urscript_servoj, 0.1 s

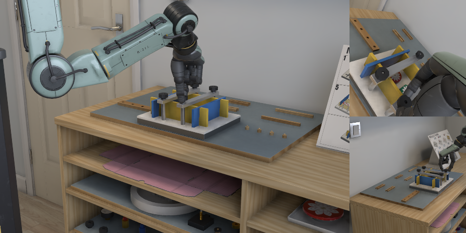R joints 21 -4 119 30 -92 -47, 482 -37 128, 0 1 -100, 84 55 0, 9, tips 20 37 148, 21 78 150, 9 55 75, -13 52 67. Torso joints 739. Base. Camera -442 -1012 495, 64 70 -31, 74 -68 0
servoj([0.3752, -0.0690, 2.0839, 0.5180, -1.6038, -0.8243])
rq_move(234)
set_thumb([0.020, 0.037, 0.148])
set_index([0.021, 0.078, 0.150])
set_middle([0.009, 0.055, 0.075])
set_ring([-0.013, 0.052, 0.067])
set_torso([0.739])
set_base([0.000, 0.000, 0.0000])

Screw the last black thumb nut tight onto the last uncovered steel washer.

servoj([0.3751, -0.0690, 2.0829, 0.5168, -1.6024, -0.8244])
rq_move(227)
set_thumb([0.020, 0.035, 0.148])
set_index([0.021, 0.080, 0.150])
set_base([0.000, 0.000, -0.0004])
